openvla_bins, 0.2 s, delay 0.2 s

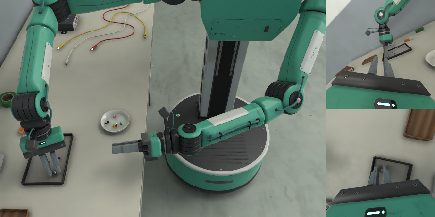R -320 179 920, 14 88 45, -93 28 -25, 13. L -131 112 885, -99 11 -10, -12 -14 98, 18. Camera 830, 0 -67 -75

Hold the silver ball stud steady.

127 126 132 95 138 119 29 128 128 128 128 128 128 41
